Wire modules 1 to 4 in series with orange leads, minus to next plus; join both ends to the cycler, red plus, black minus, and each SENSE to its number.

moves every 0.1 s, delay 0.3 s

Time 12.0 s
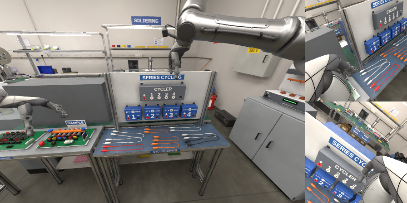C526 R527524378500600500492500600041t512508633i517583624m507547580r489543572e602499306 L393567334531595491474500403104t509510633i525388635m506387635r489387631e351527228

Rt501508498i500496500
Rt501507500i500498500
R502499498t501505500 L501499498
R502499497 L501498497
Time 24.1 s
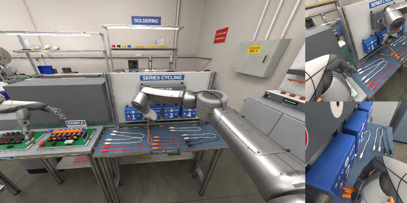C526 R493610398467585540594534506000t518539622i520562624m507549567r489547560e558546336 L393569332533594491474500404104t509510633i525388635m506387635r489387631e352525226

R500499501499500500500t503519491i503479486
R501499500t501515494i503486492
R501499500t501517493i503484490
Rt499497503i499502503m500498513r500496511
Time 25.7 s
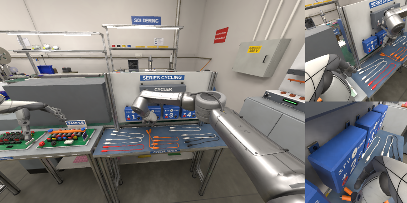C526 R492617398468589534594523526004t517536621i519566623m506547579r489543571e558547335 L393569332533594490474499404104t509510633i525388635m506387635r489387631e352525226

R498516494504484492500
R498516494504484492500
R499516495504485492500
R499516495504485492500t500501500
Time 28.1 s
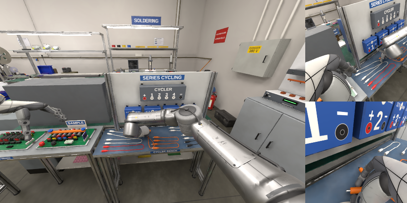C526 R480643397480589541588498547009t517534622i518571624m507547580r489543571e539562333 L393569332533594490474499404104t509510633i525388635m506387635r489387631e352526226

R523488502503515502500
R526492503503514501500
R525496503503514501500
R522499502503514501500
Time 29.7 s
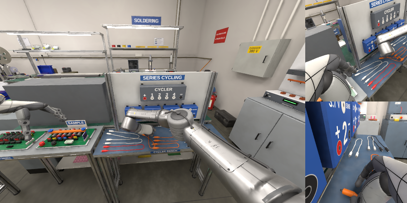C526 R495639401505584554600500492011t517531622i518570624m507547580r489543571e531566331 L393570332533594490474499404104t509510633i525388635m506387635r489387631e352525226

R501504499
hold
hold
R501503499t500501500i500498500
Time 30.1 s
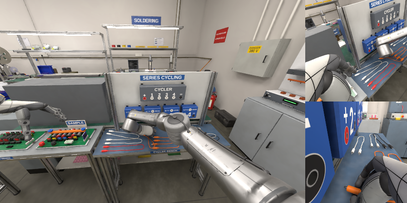C526 R495643403505584554600499492010t517532622i518570624m507547580r489543571e528569329 L393569332533594491474500404104t509510633i525388635m506387635r489387631e352525226

Rt500504500i500495500
hold
Ri500496501
Rt500503501i500496501
Rt500503501i500496501
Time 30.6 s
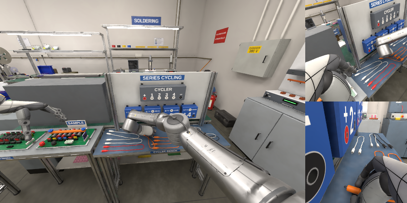C526 R495643404505584554600500492008t517533621i519568623m507547580r489543571e528569330 L393569332533594491474500404104t509510633i525388635m506387635r489387631e352526227

R501499499t500500501i500498501
R501494499500499501500t500505498i501495497m500500499r500500499
R501483498500499502500t501511495i502489493m500500497r500500497
R501472497500498504500t501514494i502486492m500500496
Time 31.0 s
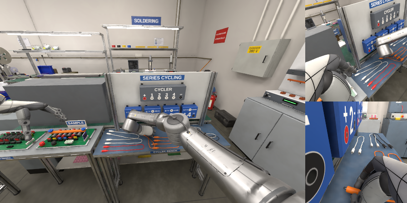C526 R495643404505584554600500492003t517536622i519564624m507547580r489543571e528569330 L393569332533594491474500404104t509510633i525388635m506387635r489387631e352526227

R502464493500496508500t501515495i502487493r500500497
R503459488499494511500t501515495i503486493m500500497r500500497
R503460481499493513500t501515495m500500497r500500497e546474510
R502462476499493513500t501515495m500500497r500500497
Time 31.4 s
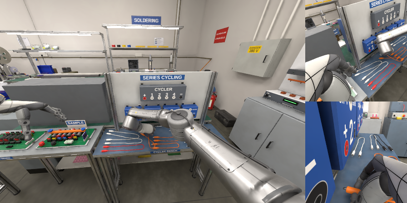C526 R495635402499584554600504495001t518537621i519561622m507547576r489543568e537560333 L393569332533594490474499404104t509510633i525388635m506387635r489387631e352525226

R502463476499493512500t501515495m500500497r500501497
R501467481498494511500t501514495i501485492m500500497r500501497
R500479498498495509500t501514495m500500497
R500492513499497506500t501514494m500501497r500501498
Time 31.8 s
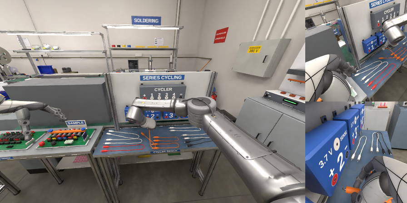C526 R494618394478582553597522505000t518538621i521562623m507547573r489543564e557549335 L393569332533594490474499404104t509510633i525388635m506387635r489387631e352525226

R500498512t501512496i500487494
R500499504500499502500t501510497i499489495m500501498r500501499
Rt501509497i499490495m500501499r500502499
Rt501505498i500494497
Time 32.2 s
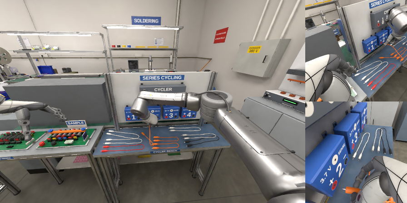C526 R493611395466580550594533510000t518538621i522562623m507547569r489545561e562547335 L393569332533594490474499404104t509510633i525388635m506387635r489387631e352526226

hold
hold
R500500504499504499500
R500500508498506499500t501511497i502490495m500500501
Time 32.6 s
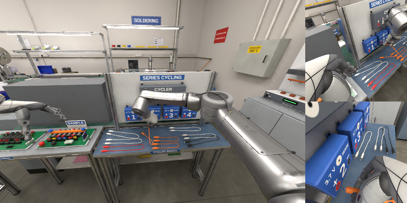C526 R493611395465580549593535511001t518538622i519562623m507549568r489547560e563547335 L393569332533594491474499404104t509510633i525388635m506387635r489387631e352525226

R500499508498504500500t502515495i503486493
R501499506t502515495
R501499503501501500500t502515494i503484492m500500499
R501499501t502515495
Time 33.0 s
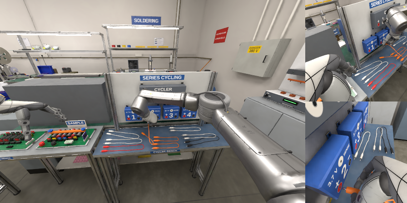C526 R493611397468581550594534506002t518537621i519562623m507549568r489547560e560547335 L393569332533594490474499404104t509510633i525388635m506387635r489387631e352525226

R500499501502500501500t502518493i500481489
R499499502t503521491i496479487
R499500502501500500500t504524488i497476483
R501500502t505528486i504473482
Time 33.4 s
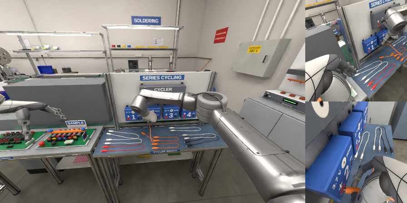C526 R493611399469581550594534504000t518539621i528561623m507549568r489547560e559548336 L393569332533594491474500404104t509510633i525388635m506387635r489387631e352525226

R502501502501501500500t505531484i506471479
R502501503t505532483i507470478
Rt505532483
R502501504t505532483
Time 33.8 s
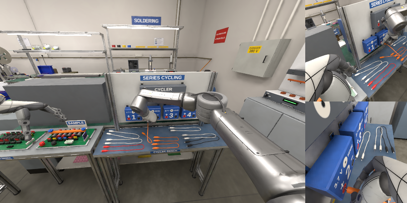C526 R493611400469580551594534505000t518539621i519561623m507549567r489547560e559548336 L393570332533594491474500404104t509510633i525388635m506387635r489387631e352526226

R502501505t505532483
R502501505t505532483
R502501505t505532483
Rt505532483
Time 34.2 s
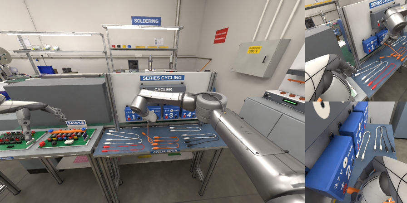C526 R493611400469579552594534504000t518539621i519561623m507549567r489547560e558548336 L393569332533594491474500404104t509510633i525388635m506387635r489387631e352526227

R503501506t505532483
R503501507t505532483
R503501507t505532483i507471479
R502502508t504532483i507470478
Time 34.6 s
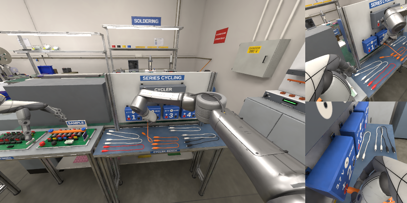C526 R493611401469579552594534504000t518539621i519561623m507549567r489547560e558548336 L393569332533594491474500404104t509510633i525388635m506387635r489387631e352526227

R502502508t504532483
R502501506500500500500t504532483
Rt504532483
R502501506t504532483
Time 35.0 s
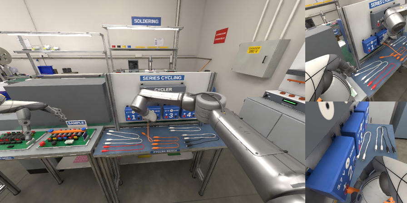C526 R493611402469579552594534504000t518539621i519561622m507549567r489547560e558548336 L393569332533594491474500404104t509510633i525388635m506387635r489387631e352526227

Rt504532483
Rt504532483
R502501505t503525489i505476485
R502500501t501509497i502491496
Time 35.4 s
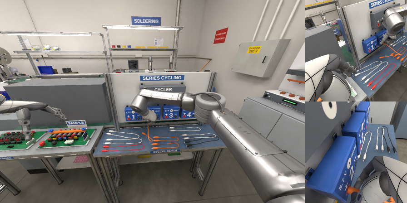C526 R493611403469579552594534505000t518539621i519561622m507549567r489547560e557548336 L393569332533594491474500404104t509510633i525388635m506387635r489387631e352526227

R502499498t500499500i500500501
R501499497i500501500
R501499497
R501498496t500500499i500500499
R502496494t500498500i500502499
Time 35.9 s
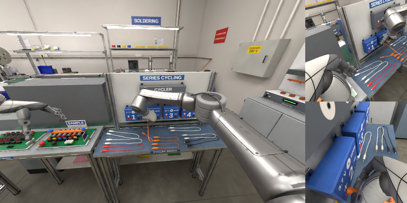C526 R493611402469579552594534505001t518537621i520562623m507549567r489547560e558548336 L393570332533594490474499404104t509510633i525388635m506387635r489387631e352526227

R504492490t499495500i499506499m500499504r500499503
R505487486500499499500t499495501i498507500m500499506r500497506
R502479479499497495500t500497501i499504501m500500506r500497507
R495476473498494491500m500500507r500498507
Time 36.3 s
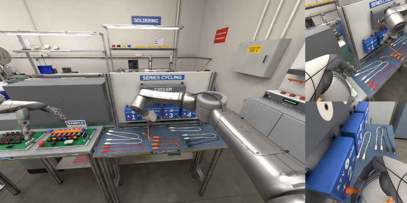C526 R493610400469579552594534504004t517536621i519563623m507549567r489547560e559547335 L393569332533594490474499404104t509510633i525388635m506387635r489387631e352525226

R482486472498491488500m500500506
R470501473498490486500m500500502r500500503
R467516477498491485500m500500502
R469526481498491485500m500500502r500500501
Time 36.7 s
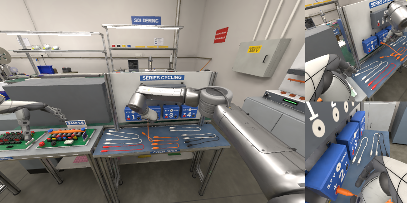C526 R493603392472582550596528509011t517532622i518569623m507548575r489543568e560541335 L393569332533594490474499404104t509510633i525388635m506387635r489387631e352525226

R472532486498490485500
R477536490498490486500
R482540495498490486500m500500501
R487542501498490486500
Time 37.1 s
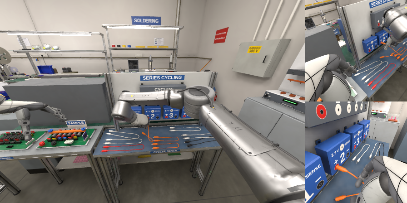C526 R480609382484588544597507522010t517532622i518569623m507547579r489543571e542542333 L393570332533594490474499404104t509510633i525388635m506387635r489387631e352526226

R495541510498490486500
R504537518498490487500
R512527523499491488500
R515515523499493491500
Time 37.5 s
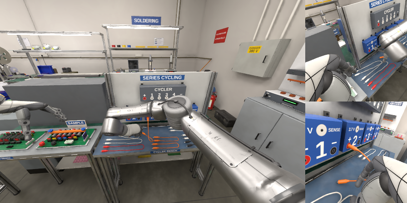C526 R472627380498592539592486537010t517532622i518569623m507547580r489543571e525552329 L393569332533594490474499404104t509510633i525388635m506387635r489387631e352526226

R511506514500496496500
R505501505501499499500
hold
hold
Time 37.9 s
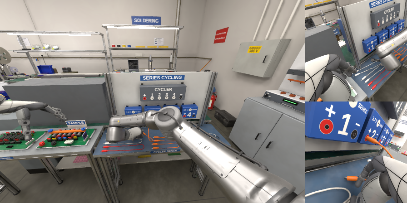C526 R476639389510593537582471549010t517532622i518569623m507547580r489543571e520561327 L393569332533594490474499404104t509510633i525388635m506387635r489387631e352525226

R501494501494501502500
R502491503490502503500
R512495511493501501500
R521503517
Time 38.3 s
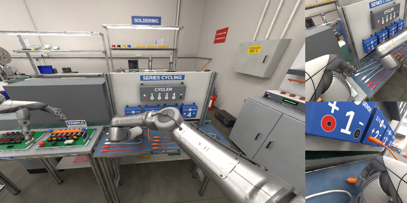C526 R476640390511593536582471550010t517532622i518569623m507547580r489543571e520561327 L393569332533594490474499404104t509510633i525388635m506387635r489387631e352525226

R521505516
R516503510500501502500
R510502504498502505500
R505504500496503508500
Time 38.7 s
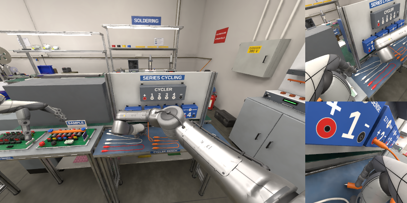C526 R481639395510596528583477551010t517532622i518569623m507547580r489543571e523561328 L393569332533594490474500404104t509510633i525388635m506387635r489387631e352526226

R503504498495503510500
R503503498496503510500
R502502498497502506500
hold
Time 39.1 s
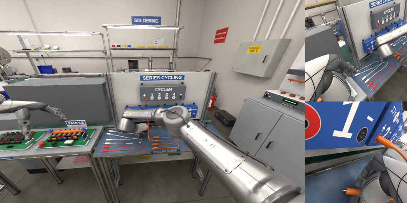C526 R485642397503597523586486549010t517532622i518569623m507547580r489543571e530562331 L393569332533594491474500404104t509510633i525388635m506387635r489387631e352525226

hold
R501498499t500501500i500499500
Rt501505500i501496500
R501498499
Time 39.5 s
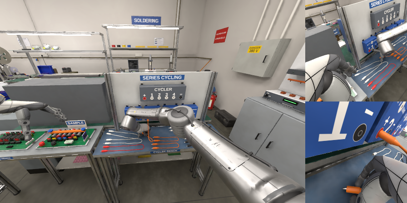C526 R485643397496598520588494547010t517532622i518569623m507547580r489543571e532562331 L393569332533594490474499404104t509510633i525388635m506387635r489387631e352525226

Rt501505500i500495500
Rt501505500i500495500
R501498499
R502496499t500505498i501495497
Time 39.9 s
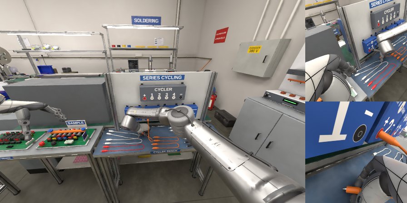C526 R485642397496598520588494547005t517535622i519566624m507547580r489543571e532562331 L393569332533594490474499404104t509510633i525388635m506387635r489387631e352525226

R500493498t501517493i503483490m500500497r500501498
R490491496502503502500t503527486i506474482r500500497
R480488493502506504500t503530485i506473482m500500496r500500497
R477483490503509507500t503530485i506473482m500500497r500500497
